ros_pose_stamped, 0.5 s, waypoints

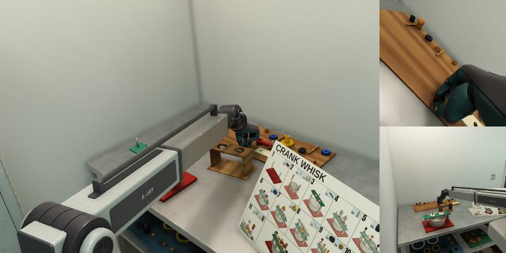R 824 425 888, 0 0 -100, 94 34 0, 14, tips 15 32 122, 24 59 122, 7 62 123, -9 31 79, -18 32 70. Base. Camera 12 -619 1701, 42 78 -47, 84 -53 -11
pose: {position: {x: 0.8237, y: 0.4249, z: 0.8879}, orientation: {x: 0.576, y: 0.818, z: -0.001, w: 0.003}}
gripper: {position: 0.0137}
thumb: {thumb_x: 0.0152, thumb_y: 0.0319, thumb_z: 0.1222}
index: {index_x: 0.0239, index_y: 0.0594, index_z: 0.1223}
middle: {middle_x: 0.0065, middle_y: 0.0618, middle_z: 0.1231}
ring: {ring_x: -0.0089, ring_y: 0.0314, ring_z: 0.0785}
little: {little_x: -0.0183, little_y: 0.0323, little_z: 0.0704}
base: {forward: 0.0000, left: 0.0000, turn_left: 0.000}

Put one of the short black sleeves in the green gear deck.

pose: {position: {x: 0.8237, y: 0.4249, z: 0.8878}, orientation: {x: 0.576, y: 0.818, z: -0.001, w: -0.002}}
gripper: {position: 0.0000}
thumb: {thumb_x: 0.0156, thumb_y: 0.0376, thumb_z: 0.1207}
index: {index_x: 0.0236, index_y: 0.0567, index_z: 0.1214}
middle: {middle_x: 0.0065, middle_y: 0.0592, middle_z: 0.1221}
ring: {ring_x: -0.0090, ring_y: 0.0309, ring_z: 0.0769}
little: {little_x: -0.0176, little_y: 0.0327, little_z: 0.0697}
base: {forward: -0.0007, left: -0.0005, turn_left: 0.000}
